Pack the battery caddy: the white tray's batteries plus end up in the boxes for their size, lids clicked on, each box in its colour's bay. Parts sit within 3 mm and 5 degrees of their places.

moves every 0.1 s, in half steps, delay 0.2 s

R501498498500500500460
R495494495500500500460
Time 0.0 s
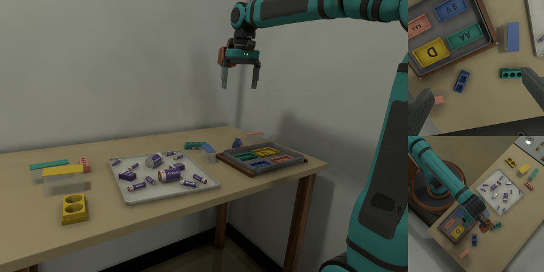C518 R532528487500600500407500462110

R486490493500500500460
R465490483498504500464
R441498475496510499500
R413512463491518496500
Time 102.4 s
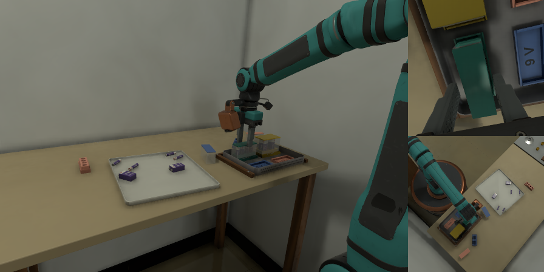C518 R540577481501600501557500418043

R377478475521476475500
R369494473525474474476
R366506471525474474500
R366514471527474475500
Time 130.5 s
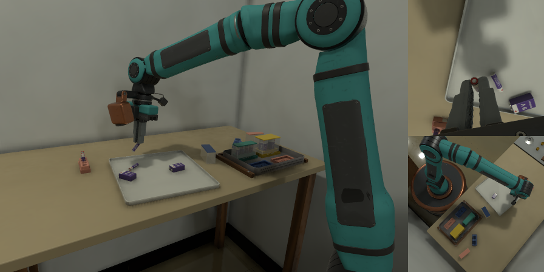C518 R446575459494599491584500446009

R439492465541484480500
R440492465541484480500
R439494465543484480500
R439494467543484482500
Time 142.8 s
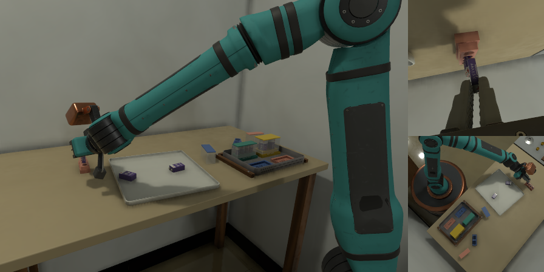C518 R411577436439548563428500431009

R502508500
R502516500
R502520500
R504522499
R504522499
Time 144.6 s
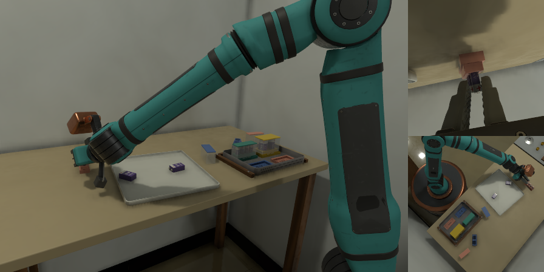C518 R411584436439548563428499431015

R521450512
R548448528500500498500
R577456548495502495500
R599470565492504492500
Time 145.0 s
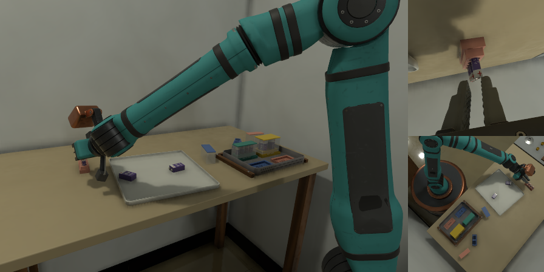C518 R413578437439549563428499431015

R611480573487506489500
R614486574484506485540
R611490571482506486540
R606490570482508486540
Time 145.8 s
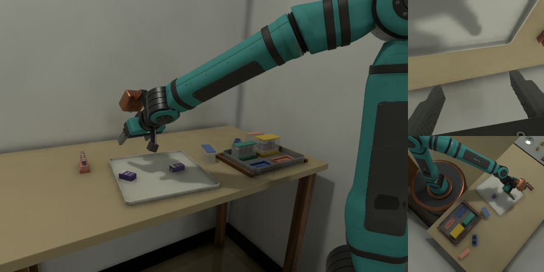C518 R446573460450565557424499435092

R611494571480508484500
R616496574480508484500
R618498577479508482500
R618498577479508482500
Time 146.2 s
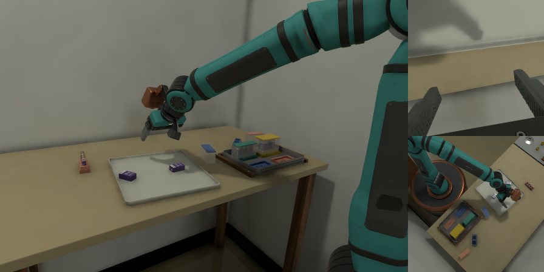C518 R465572473460576551421499439092

R618496577477508483500
R619496579478508485500
R621498579478508485500
R621500579478508485500
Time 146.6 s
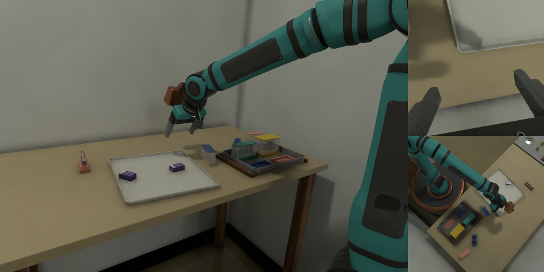C518 R482572484468584543419499442092

R621500579477510483500
R619500579477510483500
R619502579477508483500
R619502579478508485500
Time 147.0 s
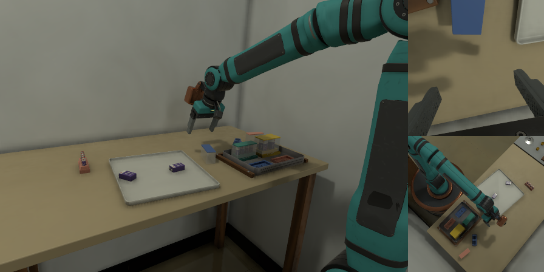C518 R501573497477591533416499446092

R619502579478508485500
R621504579478510485500
R619506579478510485500
R620508577478508485500
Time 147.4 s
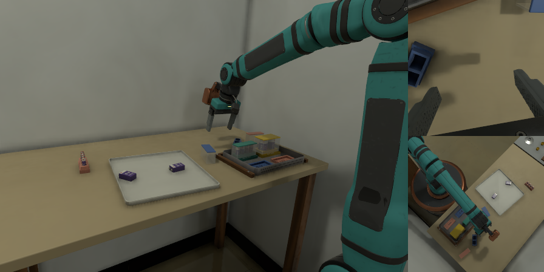C518 R522573512487597520413499450092

R618508577478508485500
R618510577478508485500
R617512578480508486500
R609514571483506490500
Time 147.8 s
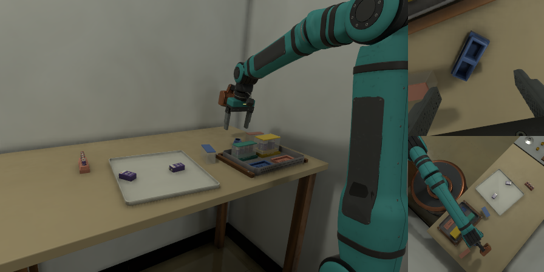C518 R539574523494599510411499454092

R594516562488504493500
R575516548
R553518533
R533514519
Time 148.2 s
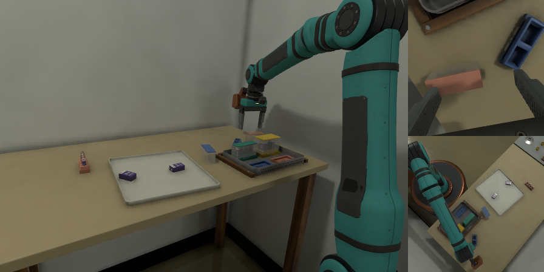C518 R556577535498600501410499457092

hold
hold
hold
R500498498
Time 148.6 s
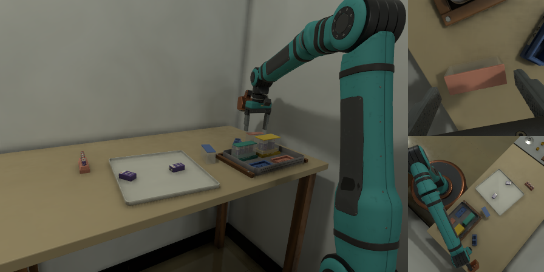C518 R561580538499600500410499457092

hold
hold
hold
R498498499
R497498497
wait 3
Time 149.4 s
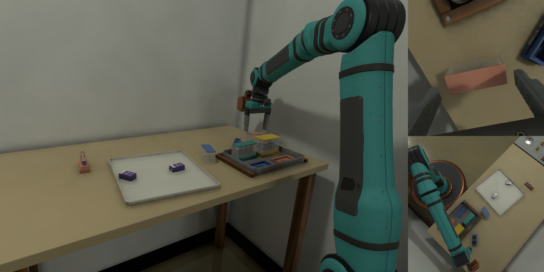C518 R561580538499600500410500457092

R500506498
R500516498
R500528498
R500536500
R500534500
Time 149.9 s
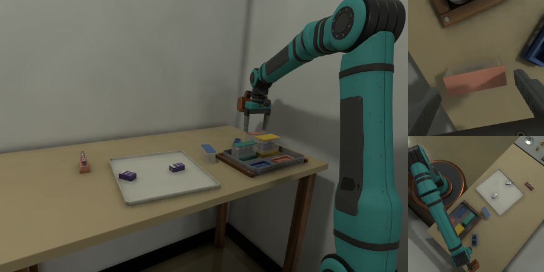C518 R561581538499600500410500457092

R500530498
R500522498
R500514498
R500506498
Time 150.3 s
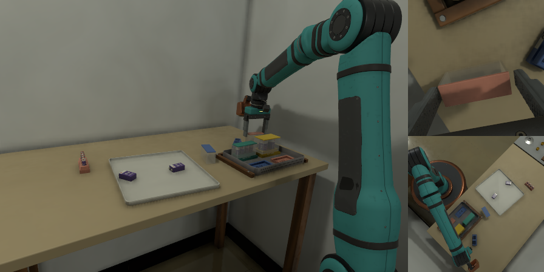C518 R561587538499600500410500457092

hold
hold
R500498498500502498476
hold
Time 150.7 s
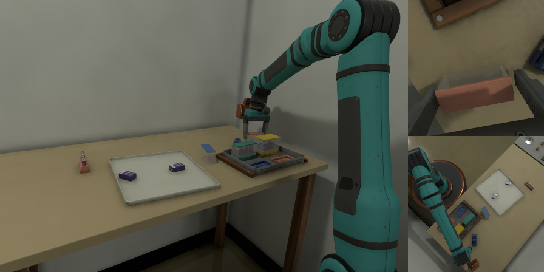C518 R561589538499600500410500457092

hold
R500496498500500500500
hold
hold
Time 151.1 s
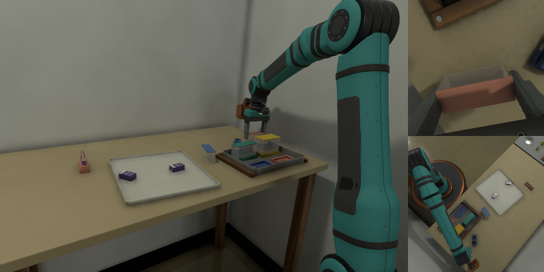C518 R561589538500600500409500458079

hold
R500484498
R500468498
R495444495
R483428488500498500500
R452430468500494500500
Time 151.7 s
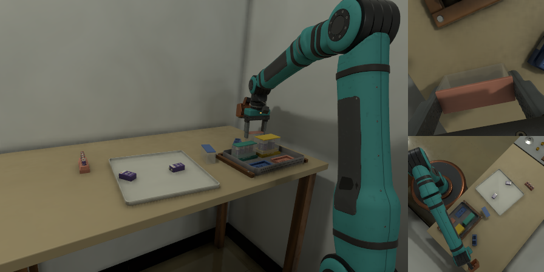C518 R561587538500600500410500457079

R416444446500488500500
R389462429500478500500
R380474423500470500500
R377480422500464502500
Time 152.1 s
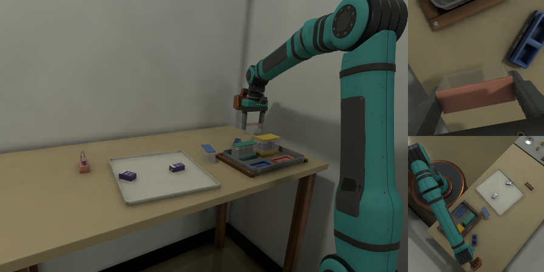C518 R555577534500600500411500455079

R375484420500460502500
R375486420499458502500
R374488418498458500500
R374490418498456500500
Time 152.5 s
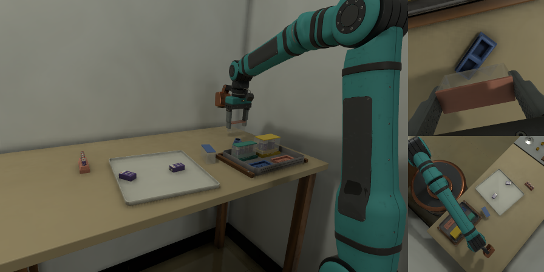C518 R532573520501600501423501437079

R374492418498456500500
R375492420499456502500
R375492420499458502500
R375494420500458502500
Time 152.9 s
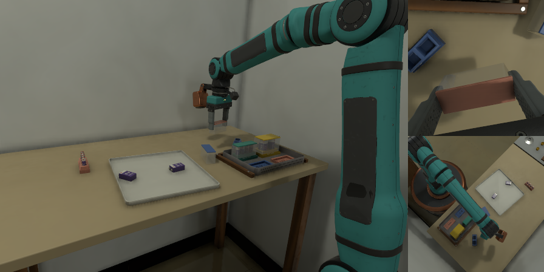C518 R514572509501600500438501422079

R375494420500458502500
R375496420500458502500
R375496422498456500500
R375496420498456500500
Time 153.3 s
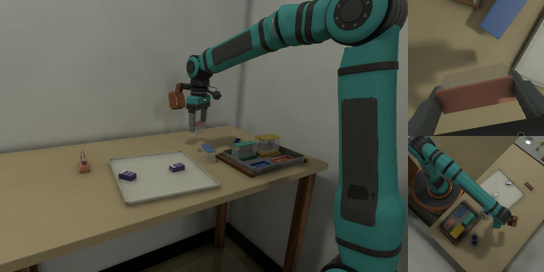C518 R491571494501600501461501408079

R375496420498456500500
R375498420499458502500
R375498420499458502500
R375498420499458502500
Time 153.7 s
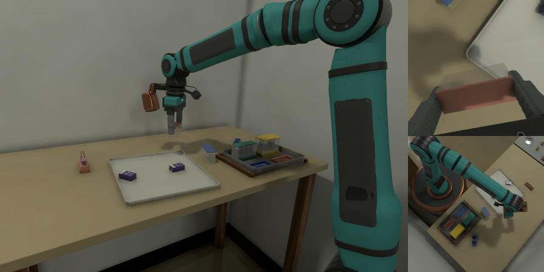C518 R473570483501600500482501402079

R375498420498456500500
R375500422500456500500
R375502422500456502500
R375504422500458502500
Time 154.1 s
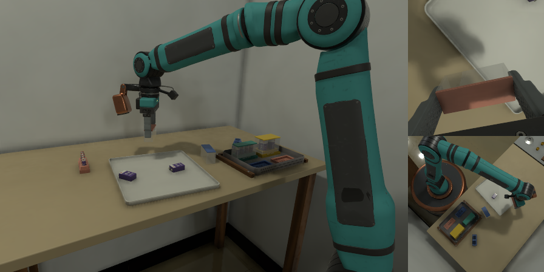C518 R453570470501600500506500400079

R377504420499458502500
R377506422498460500500
R380508423498464500500
R392510431498474500500
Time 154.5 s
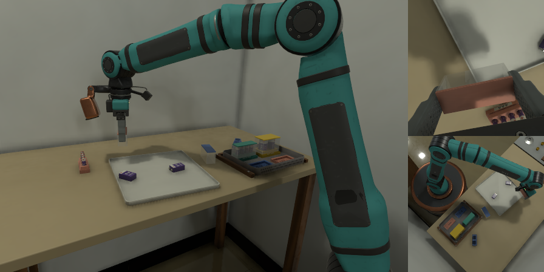C518 R432571458501600501530500404079

R406510442500482502500
R432512456
R456512469
R476508483
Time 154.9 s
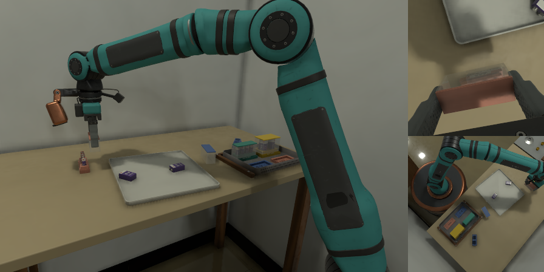C518 R413573446501600500545500411079

hold
hold
hold
hold
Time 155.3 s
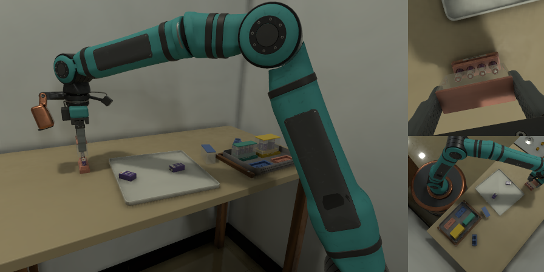C518 R407575442500600501547500412079

hold
R504498499
R506498501
hold
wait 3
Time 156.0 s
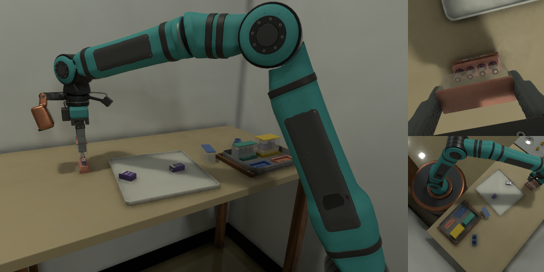C518 R408575442500600500547500412079

R502510500
R502522500
R502534500
R502536500
R504532499
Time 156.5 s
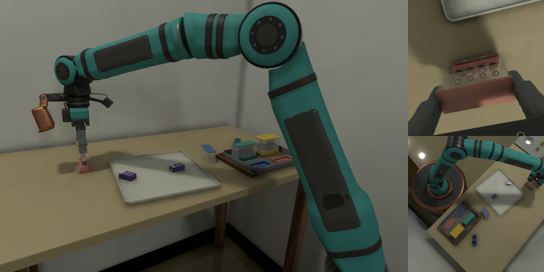C518 R408577442500600500547500412079

R504526499
R504522499
R501518498
R500520500
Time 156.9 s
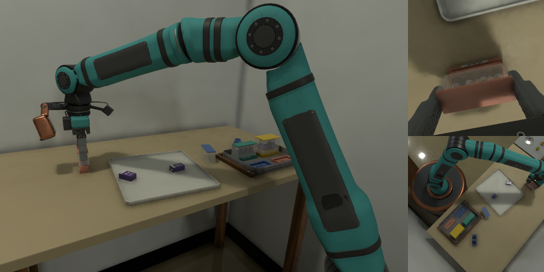C518 R408583442500600500547500412079

R501518498
R502514500
R502518500
hold
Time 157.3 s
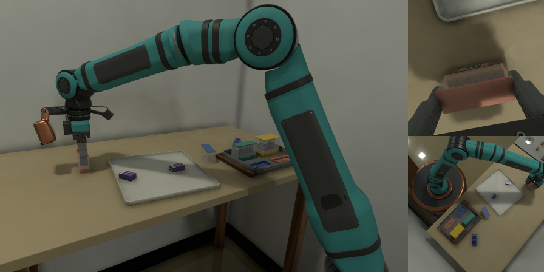C518 R408586442500600500547500412079

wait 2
R502508500500500500500
R502500500
R502490500
R502480500
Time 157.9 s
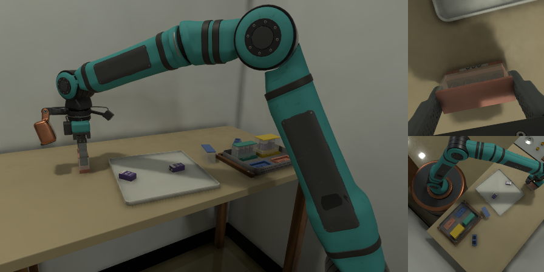C518 R408586442500600500547500412079

R502474500
R502472500
hold
hold
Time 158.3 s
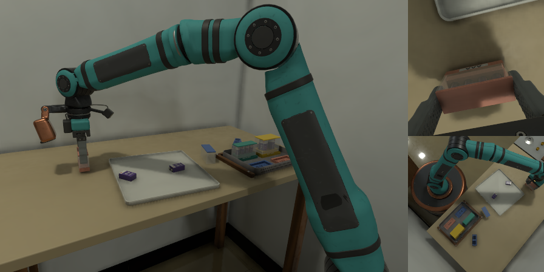C518 R408584443500600500547500412079

hold
hold
R510486500
R521478501500502500500
R547466508500506500500
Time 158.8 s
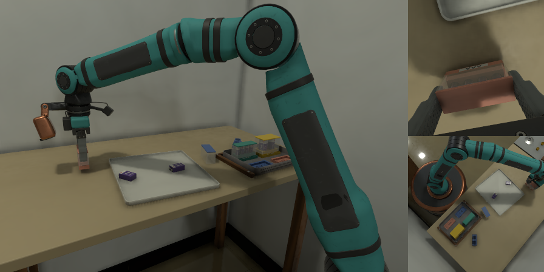C518 R408582443500600500547500412079

R571462514500510500500
R599458520500520500500
R618460524500532500500
R631462527500540500500
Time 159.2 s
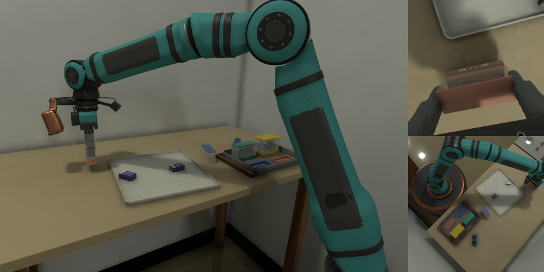C518 R415578444500600500544500410079

R636466528500544500500
R638470530500546500500
R640472529500546498500
R640474529501548498500
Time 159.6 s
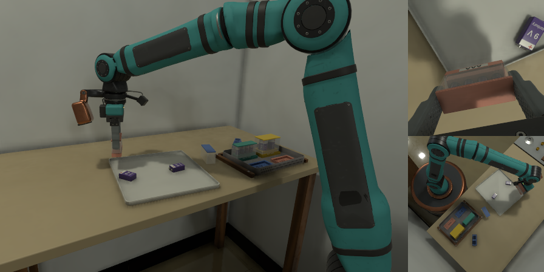C518 R436572449500600500523500403079

R642476529501546498500
R642478529502546500500
R642478529500546500500
R642480529500548500500
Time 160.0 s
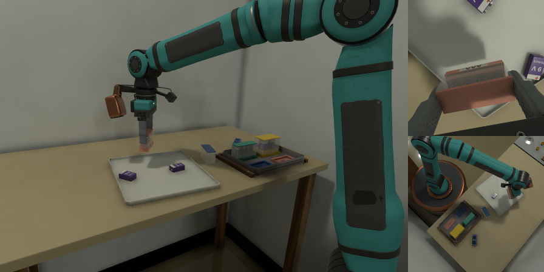C518 R459569454500600500496500400079

R640482529500548498500
R641482531501548498500
R641484531501546498500
R643486531501546498500
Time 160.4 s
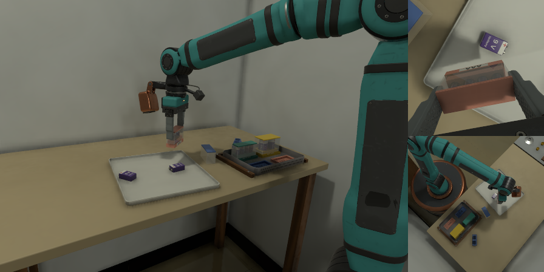C518 R481566459500600499470499405079

R642486529500546500500
R643488531500546500500
R643490531502548500500
R643492531501548498500
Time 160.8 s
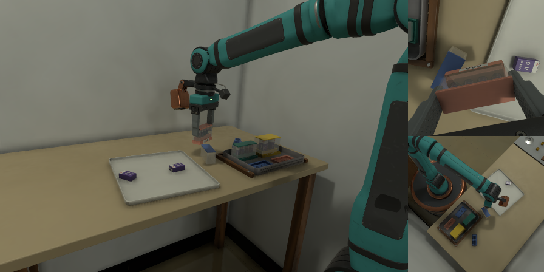C518 R507564465499600499443499418079

R643494531501546498500
R643496531500540498500
R643498531501532498500
R643502531501522498500
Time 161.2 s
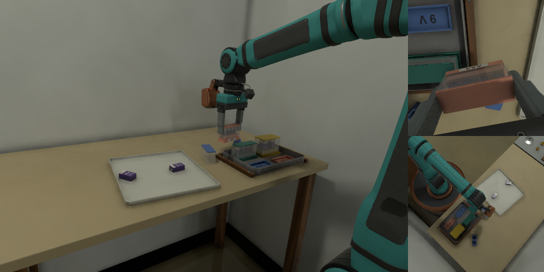C518 R527563469499600499425499433079

R642504529501512498500
R640510529
R640516529
R636526530
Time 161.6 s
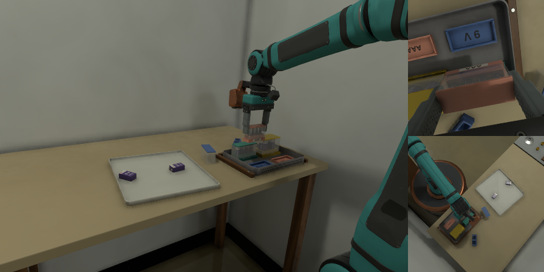C518 R553564475499600499418499443079

R628538528
R600554522
R569562515
R537558508
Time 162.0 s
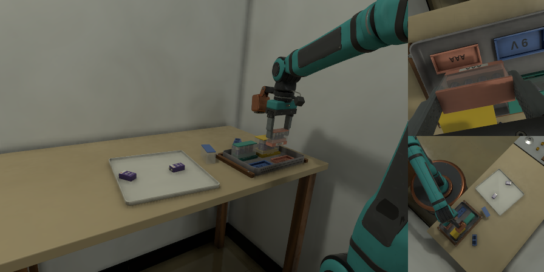C518 R572569479499600499417499444079

R517546502
R506528501
hold
hold
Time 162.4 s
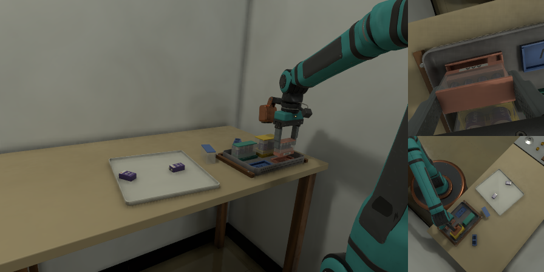C518 R578578480500600499418500443079

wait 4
R498498499
hold
hold
hold
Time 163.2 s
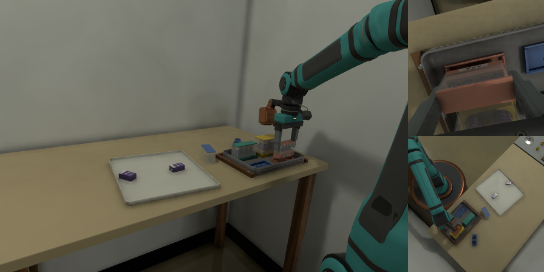C518 R578580481500600500418500443079

R500504498
R499510496
R499516496
R501518498
R501518498
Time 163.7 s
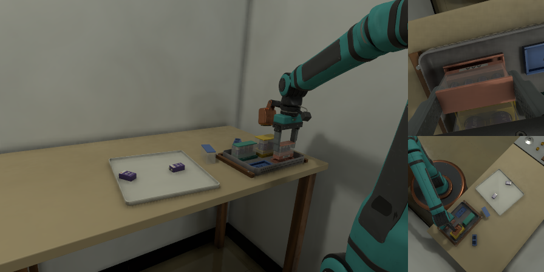C518 R578581481500600500418500443079

R501516498
R500510498
R500506498
hold
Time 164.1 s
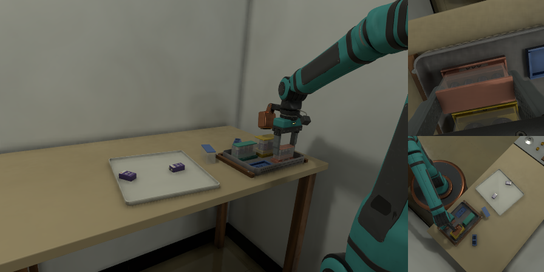C518 R578584480500600500418500443079

hold
hold
R500498500500500500511
hold
hold
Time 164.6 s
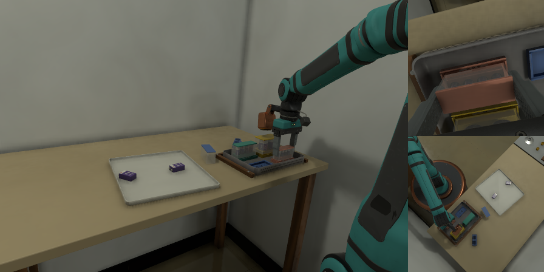C518 R578585480500600500418500443079

hold
R501492498
R501480498
R501458498
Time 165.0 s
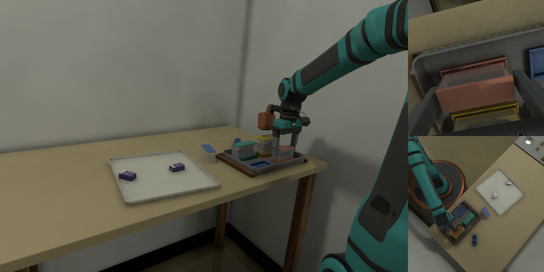C518 R578585481500600499418500443090

R500434498
R484422491
R452424480498498499500
R420440465495494495500
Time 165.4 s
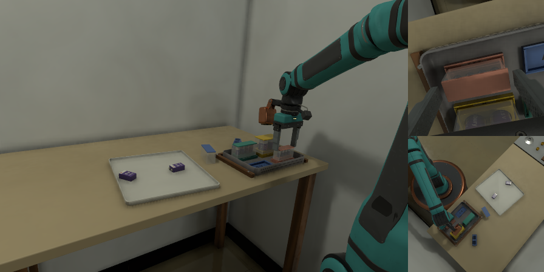C518 R578578480500600500418500443090

R393462455490486494500
R380480450488482491460
R373490447485478489460
R368496446485478489460
